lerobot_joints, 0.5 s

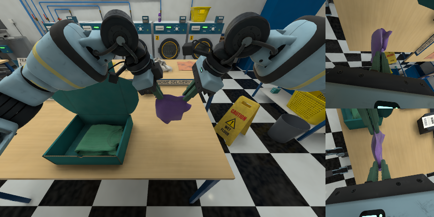R joints 124 38 -76 106 -82 80 -22, 505 -86 290, 22 40 -89, 97 -1 24, 10. L joints 118 23 -68 99 -92 88 -17, 510 10 291, 22 -37 -90, 97 0 24, 3. Torso joints 419. Base. Head 0 42. Camera 191 -1 513, 74 0 -67, 0 -100 0
{"right_j1.pos": 123.8, "right_j2.pos": 38.1, "right_j3.pos": -75.5, "right_j4.pos": 106.4, "right_j5.pos": -82.3, "right_j6.pos": 80.2, "right_j7.pos": -21.7, "right_grip.pos": 9, "left_j1.pos": 117.7, "left_j2.pos": 23.2, "left_j3.pos": -67.5, "left_j4.pos": 99.4, "left_j5.pos": -91.6, "left_j6.pos": 88.3, "left_j7.pos": -16.6, "left_grip.pos": 2, "t1.pos": 419.2, "forward.pos": 0.0, "left.pos": 0.0, "turn_left.pos": 0.0, "pan.pos": -0.1, "tilt.pos": 42.0}

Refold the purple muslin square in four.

{"right_j1.pos": 123.8, "right_j2.pos": 37.8, "right_j3.pos": -75.6, "right_j4.pos": 106.2, "right_j5.pos": -82.4, "right_j6.pos": 80.2, "right_j7.pos": -21.6, "right_grip.pos": 1, "left_j1.pos": 117.6, "left_j2.pos": 23.4, "left_j3.pos": -67.4, "left_j4.pos": 99.5, "left_j5.pos": -91.5, "left_j6.pos": 88.2, "left_j7.pos": -16.6, "left_grip.pos": 0, "t1.pos": 419.2, "forward.pos": -0.1, "left.pos": -15.7, "turn_left.pos": 0.0, "pan.pos": -0.1, "tilt.pos": 42.0}
